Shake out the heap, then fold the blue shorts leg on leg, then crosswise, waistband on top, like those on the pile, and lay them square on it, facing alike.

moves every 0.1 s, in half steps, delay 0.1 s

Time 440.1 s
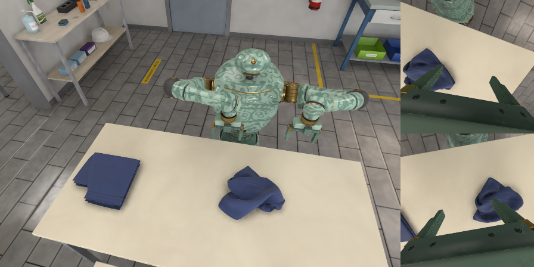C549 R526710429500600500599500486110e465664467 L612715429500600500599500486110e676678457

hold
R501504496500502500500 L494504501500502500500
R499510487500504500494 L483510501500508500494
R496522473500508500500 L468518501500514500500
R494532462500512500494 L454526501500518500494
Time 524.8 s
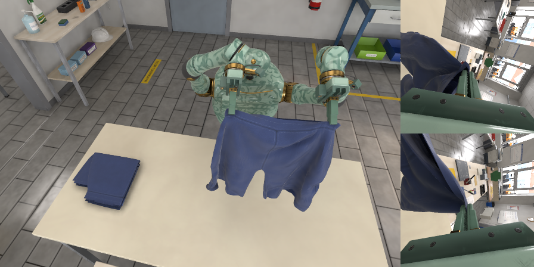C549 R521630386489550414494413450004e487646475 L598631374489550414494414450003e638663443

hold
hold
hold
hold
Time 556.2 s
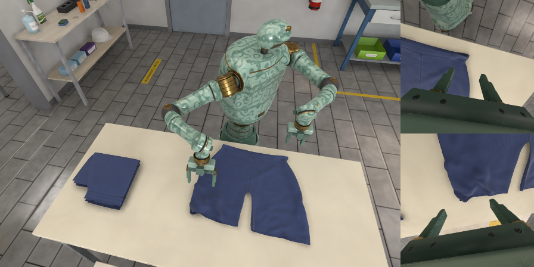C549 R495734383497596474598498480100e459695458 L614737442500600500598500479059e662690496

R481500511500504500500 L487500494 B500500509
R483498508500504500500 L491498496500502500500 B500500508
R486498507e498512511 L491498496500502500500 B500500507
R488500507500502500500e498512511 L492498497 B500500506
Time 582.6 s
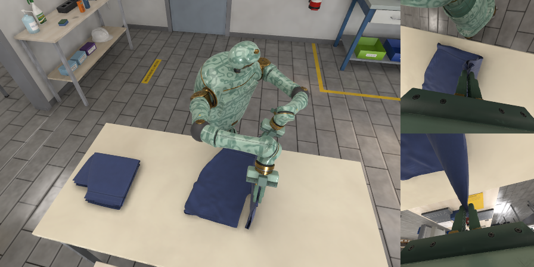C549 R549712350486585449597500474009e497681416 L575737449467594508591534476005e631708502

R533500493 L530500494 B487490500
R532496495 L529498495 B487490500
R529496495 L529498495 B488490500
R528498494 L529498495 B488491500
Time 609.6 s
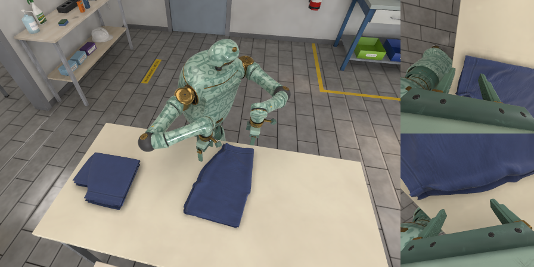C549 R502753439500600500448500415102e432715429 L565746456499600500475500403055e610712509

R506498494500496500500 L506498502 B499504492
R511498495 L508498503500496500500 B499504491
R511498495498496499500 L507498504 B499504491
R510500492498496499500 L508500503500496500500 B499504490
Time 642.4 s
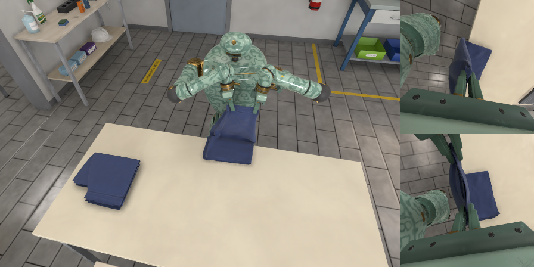C549 R539716482526594479478485404008e462698497 L567716477484598486485484403008e643685478

R498532467507498500500 L499530468508502498500
R498530467507498500500 L498530467506500499500
R498528467507498497500 L498530467506500499500
R497530469507498497500 L498530467508502498500
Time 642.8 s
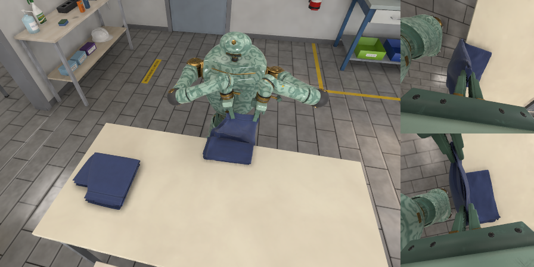C549 R539723474527595485479491403008e462703497 L567723470485598492484490402008e643692476

R495532468506498499500 L498532467508502498500
R495530468506498499500 L497532469506500499500
R495532471506498499500 L497532469506500499500
R495532471506498499500e507524500 L495532471506500499500
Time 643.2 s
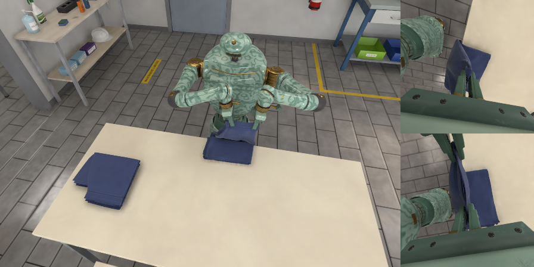C549 R538730467528596491481496402008e462707497 L566730463486599498483496402008e642697474

R495532471506498499500 L495534471506500499500
R495532471506498499500 L495534471506502499500
R495532471507498500500 L497534469506502499500e484532492
R495532468508498498500 L497532469506500499500
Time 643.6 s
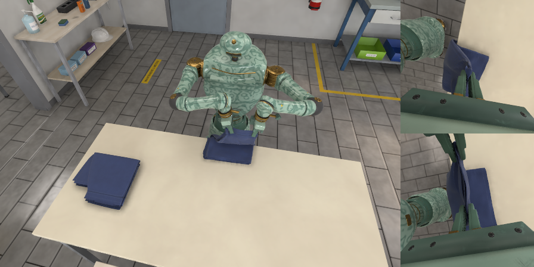C549 R537737461529596496482501402008e463711497 L565737456486599503482501402008e639703473

R495532468507498497500 L495532471506500499500
R495532471506498499500 L495532471506502499500
R494532472504498501500 L495532471506502499500
R495532471504498498500 L497532472506500499500
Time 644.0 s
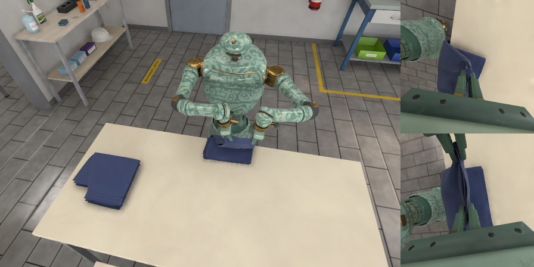C549 R536744454530595501484507402008e466714496 L564744449487599508481506402007e635709471

R495532471504498498500 L497534472504500498500
R494532470504498501500 L495534471504500498500
R494532470504498501500 L495532471503500499500
R495532471503500499500 L495532471503500499500
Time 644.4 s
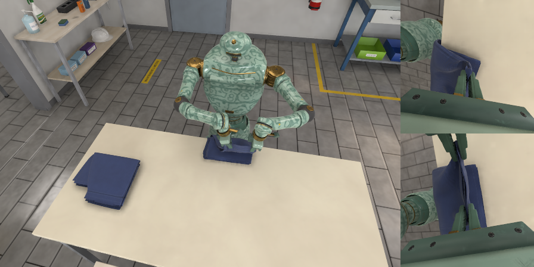C549 R535752447530595506486510402008e470715496 L563752443488599513481510402007e631713470

R496530473503500499500 L496530473503500499500
R496526478503500499500 L497524476503502499500
R497518483503498499500 L498518482503502499500
R498512489 L498512489
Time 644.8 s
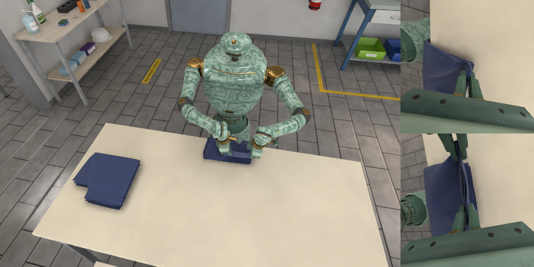C549 R534758442531595508486513402008e474716495 L562758437489598515480513403008e627717469

R499504494 L499506494
R498500499 L500500500
hold
hold
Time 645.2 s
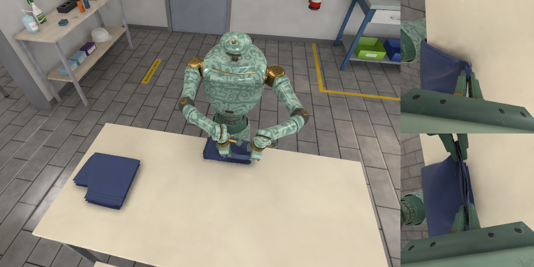C549 R534759441531595509487514402008e476716495 L562759436489598516480513403008e625718469

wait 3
R499502497 L499502497501500498500
R500508493503500499500 L500508493503500499500
R498514489 L498514489503500499500
R498518484503498499500 L498518484503500499500
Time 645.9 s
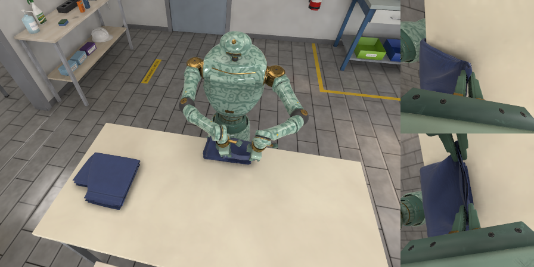C549 R534760440531595509487514402008e477716494 L562759435489598516480514403008e624718469

R495520482504498501500 L497520483504500498500
R496520481506498499500 L497520483506500499500
R498518482 L497520483
R497518483503500499500 L497520483503500499500
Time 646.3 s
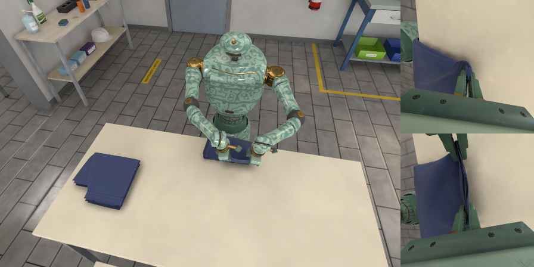C549 R533764436532594513488518402008e484716494 L561764431490597520480518404008e620720468

R497514486503500499500 L499514487
R499510490 L498510492501500498500
R499504494 L501504496
R498502499
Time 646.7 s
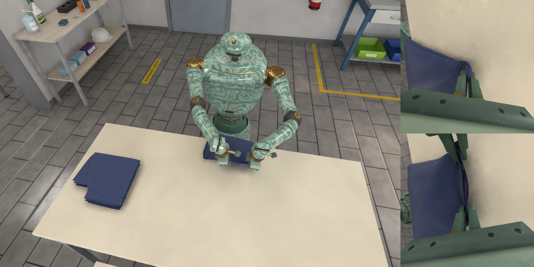C549 R533768433532593516488520403008e493714493 L560768428490597523481520404008e616721468

hold
hold
R499498494496500502508 L499498494496500502508
R498496489491502503519 L497498486491500503519
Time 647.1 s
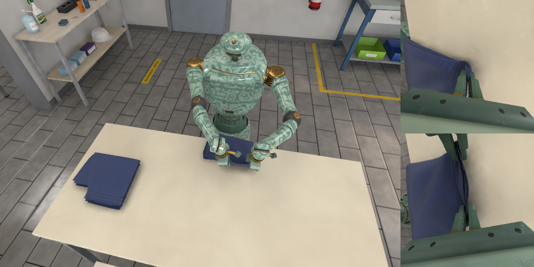C549 R532768433532593515488520403008e493714494 L560768428490597523481520404008e615721467

R498498482486504503500 L496500481486500503500
R496500473483504503500 L494502472483498503500
R494502465483504503500 L492504466481498504500
R492502458481506504500 L492504461481498504500
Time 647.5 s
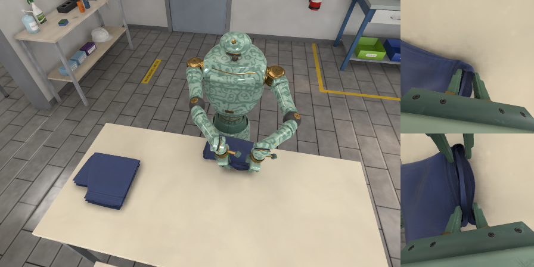C549 R532768429530595506486511402027e491715493 L559768424488598514481511403027e616722468

R494502455482506502500 L492504458481498504500
R491502456482506502503 L493502457482498502503
R495496463483504503500 L494496462483498503500
R495488468486504503500 L494486470486498503503
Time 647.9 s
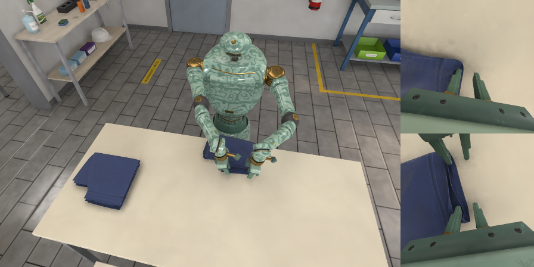C549 R530769420528596493482498402030e497713494 L558769415486599500482498402030e614723468

R497474479489504502500e492496497 L497476483489498502500
R500466493492502502505e452506492 L499466494492498502500
R497466501494502501500 L500464500493498500500
R501464506496502499503 L501464503494500501505
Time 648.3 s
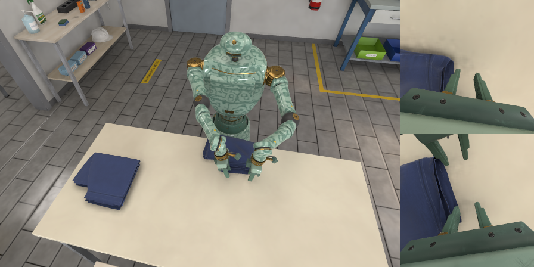C549 R530765415526595484480490403035e496712493 L557765410484598492484490402033e614722467

R504464508496502499500 L503466507496500502500
R503466509497500501503 L504464508496500502503
R501468513497500501500 L502466511496498499500
R503466517497502501503 L504466515496498499503
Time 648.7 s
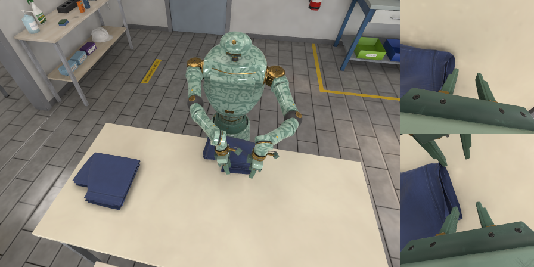C549 R530758416526595481479487403041e488711493 L558758411483598488484486402041e617719467

R504466519494502501500 L504466519497500501500
R506466523494500501503 L504466522497500501503
R507466529497500501500 L506466528497500501500
R508466532497502501500 L507468533497500501500
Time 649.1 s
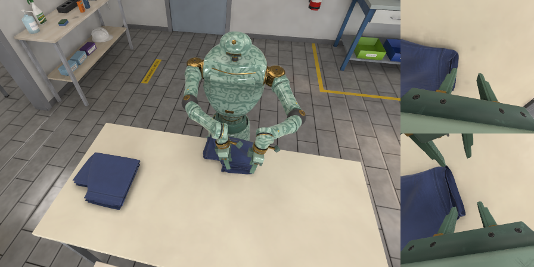C549 R531751420525594478478483404047e480710493 L558751415483597485485483403047e621716467

R508470534 L508470534497500501500
R507476533497500501503 L507474533497500501503
R505482529 L506480528497500501500e518498505
R504486522 L506488521
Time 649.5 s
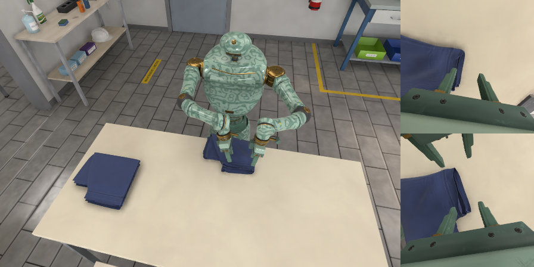C549 R532745426524594475477481405050e474709494 L560744422483597483485480403050e627713469

R502492511 L502494511
hold
hold
hold
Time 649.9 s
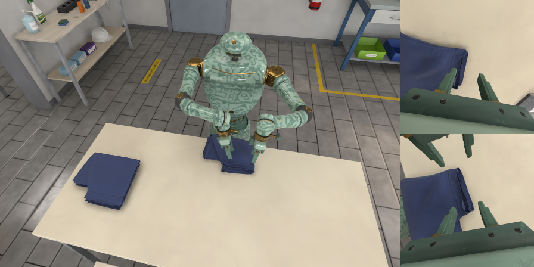C549 R533743429524594475477481405050e472708494 L560743424483597482485479403050e628714469

B499500500
B492501500
B480503500
B466505500
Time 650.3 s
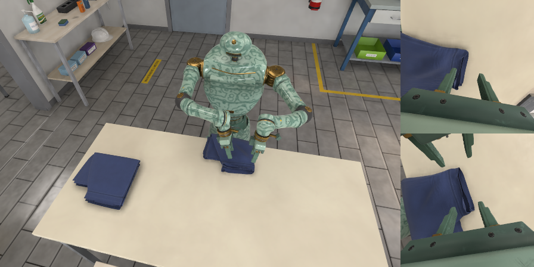C549 R533743430524594476477481404050e472708495 L561744426483597483485480403050e629713470

B454506500
B444507501
B439508501
B439508501
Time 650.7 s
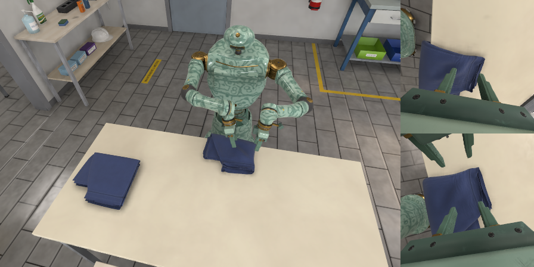C549 R541743450524594476478481404050e479708513 L569743445483597482485480403050e635713487

B443508501
B450507501
B460505500
B473503500
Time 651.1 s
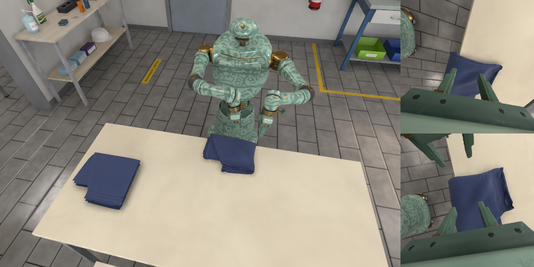C549 R550743472524594475478481404050e488708535 L578743468483597482486479403050e644713510

L498500499 B488501500
hold
hold
hold
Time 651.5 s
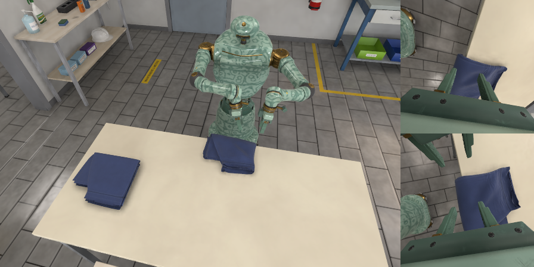C549 R551743477524594476478481404050e490708542 L579743472483597482486480403050e647714517

hold
hold
hold
L501498506496500499503
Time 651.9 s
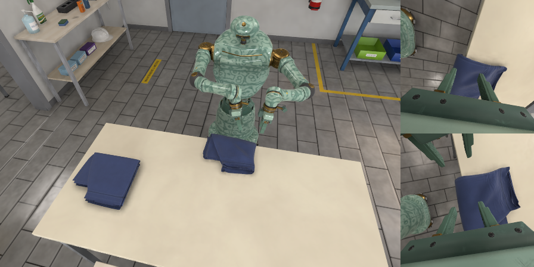C549 R551743477524594476478481404050e490708542 L579743472483597482486480403050e647713517

L502498511490502501507
L503500517483502501500
L503500521476504501505
L501502524471504500500
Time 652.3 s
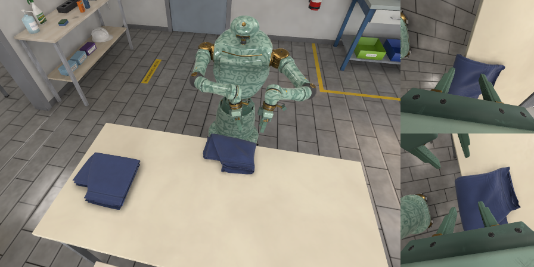C549 R551743477524594476478481404050e490708542 L579743474483595473485471406062e649715518

L501506527468504501506
L501510527467504502500
L501512527467504502506
L500512526467504500500
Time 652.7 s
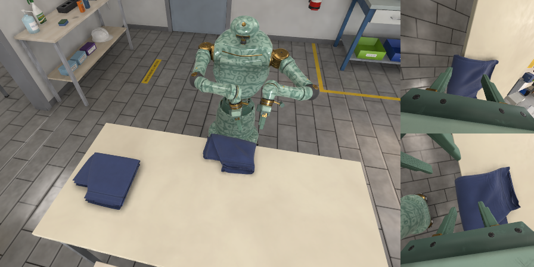C549 R551743477524594476478481404050e490708542 L580745480481586452482449416074e656719522

L500514526467506500506
L498516525468506501500
L497516522467504502503
L495518523466504504500
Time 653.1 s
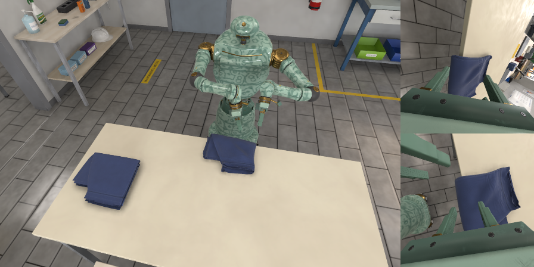C549 R551743477524594476478481404050e490708542 L579748485478572434480430431083e660726525

L495522523467504507503
L493528522467502510500
L491530521468502512503
L490534522468504512500
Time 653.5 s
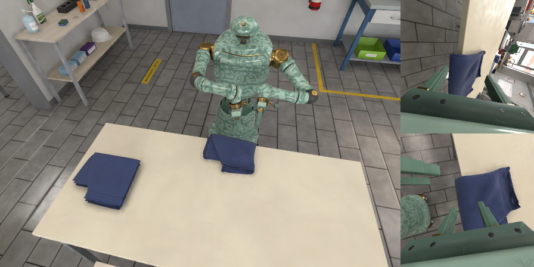C549 R551743477524594476478481404050e490708542 L578753490473552419484415450089e663735531

L489540524466504511503
L487544523467504510500
L484546521467504510500
L485544519469502511500
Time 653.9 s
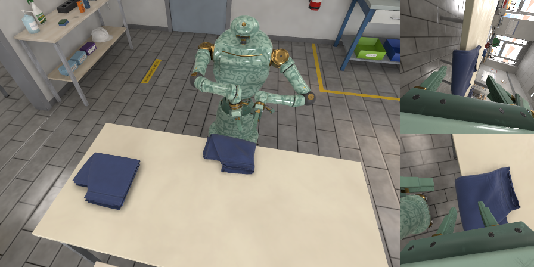C549 R551743477524594476478481404050e490708542 L575762494468530410490405471092e665745538

L488538518473502508503
L490530515479502506500
L492520509487502506500
L497510505493502503500
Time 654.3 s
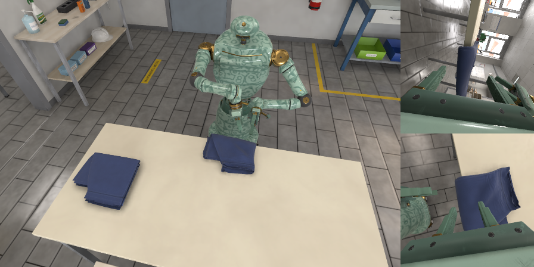C549 R551743477524594476478481404050e490708542 L573770497466513407496401488095e663752543

hold
hold
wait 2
R502500501
R506500502499498497500
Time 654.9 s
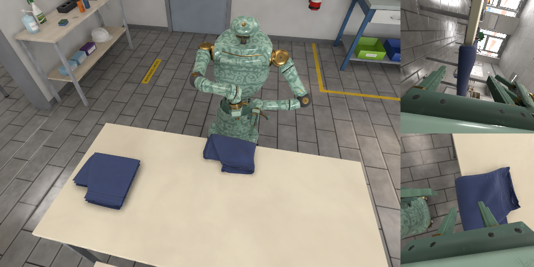C549 R551743477524594476478481404050e490708542 L572771498465511407496401490095e663753543

R512504501497498493500
R519506501495498489500e492508502
R526508500496496485500e488508504
R532508502493496481500e488512504
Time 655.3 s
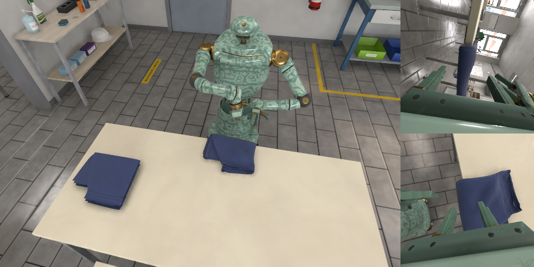C549 R554744477529592474478480404050e490710542 L572771498465511407496401490095e663753543

R537510505494496477500e485520504
R545508508494496470500e484524506
R553508511494496465500e483526508
R555502515497496462500e482526509
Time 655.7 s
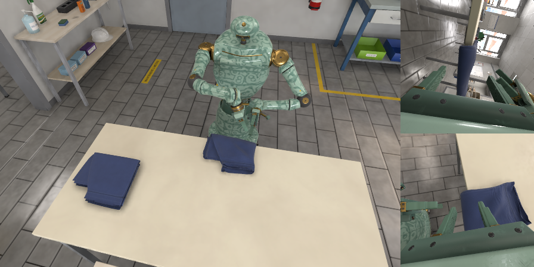C549 R562746478545585472478480405050e487713543 L572771498465511407496401490095e663753543

R558498521498498456500e479532510
R558490524500502450500e475532512
R556484528503504445500e476536515
R554476531507508442500e477538516
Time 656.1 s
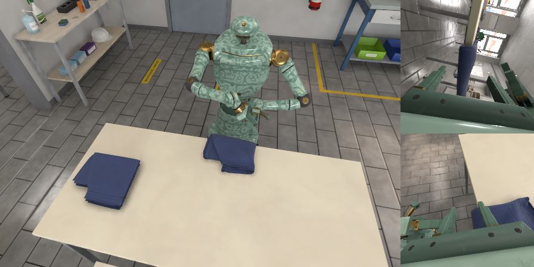C549 R574746481569567471473486405050e483719545 L572771498465511407496401490095e663753543

R547468531510510437500e476538518
R537462532515514433500e474540521
R520458528521518432500e475540524
R506456523524520432500e476542525 L499498502
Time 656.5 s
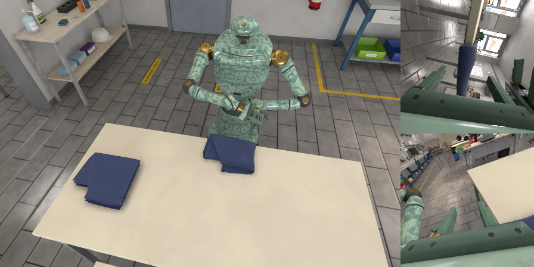C549 R584740487589533468464508407050e478726549 L572771498465511407496401490095e663753543

R492460516526524431500e475542527
R476466511531528432500e477542528
R461474505534530434500e477540531
R446486498535534437500e478540533
